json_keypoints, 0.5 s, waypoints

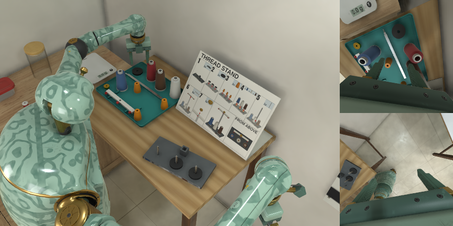R 530 -355 326, 0 0 -100, 0 -100 0, 110. L 431 621 143, 0 -1 -100, 99 -13 0, 64. Base. Camera 168 -726 1236, 20 65 -73, 96 -29 0
{"right": {"points": [529.9, -355.0, 445.7, 529.9, -290.0, 325.7, 529.9, -420.0, 325.7]}, "left": {"points": [430.9, 622.5, 263.1, 472.3, 615.4, 143.1, 389.2, 626.6, 143.1]}, "base": [0.0, 0.0, 0.000]}

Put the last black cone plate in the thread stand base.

{"right": {"points": [530.0, -355.2, 445.6, 530.0, -290.2, 325.6, 530.0, -420.2, 325.6]}, "left": {"points": [429.3, 701.3, 220.7, 470.1, 694.7, 100.5, 387.3, 708.1, 100.9]}}
